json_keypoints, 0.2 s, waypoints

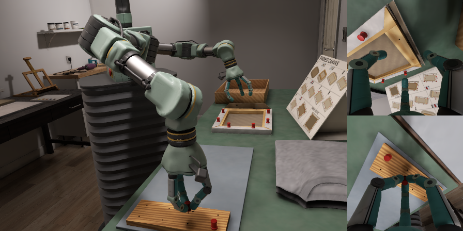R -25 -761 67, 0 0 -100, -86 50 0, 7, tips 0 -12 145, 9 5 145, -10 6 145. L 547 -72 96, 20 -24 -95, 61 79 -7, 89, tips 0 52 147, 45 -26 147, -45 -26 147. Base. Camera -206 -1274 441, 29 91 -29, 94 -33 -8
{"right": {"points": [-25.8, -760.9, 187.2, -14.0, -767.7, 67.2, -37.0, -754.3, 67.2], "thumb": [0.0, -11.9, 145.3], "index": [9.2, 5.4, 145.1], "middle": [-9.8, 5.7, 145.0]}, "left": {"points": [522.8, -42.5, 209.4, 580.0, -28.9, 91.5, 513.7, -114.7, 99.6], "thumb": [0.0, 52.3, 147.0], "index": [45.4, -26.3, 146.6], "middle": [-45.2, -26.4, 146.7]}, "base": [0.0, 0.0, 0.000]}

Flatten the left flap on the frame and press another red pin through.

{"right": {"points": [12.0, -715.9, 210.8, 20.9, -721.0, 90.8, 3.6, -710.9, 90.8], "thumb": [0.0, 1.9, 137.4], "index": [-8.9, -5.2, 132.7], "middle": [8.4, -4.9, 132.6]}, "left": {"points": [522.7, -42.3, 209.8, 580.0, -28.6, 91.9, 513.4, -114.8, 100.1], "thumb": [0.0, 51.8, 147.0], "index": [44.8, -25.8, 146.5], "middle": [-45.1, -26.3, 146.7]}, "base": [-0.1, -0.1, 0.000]}
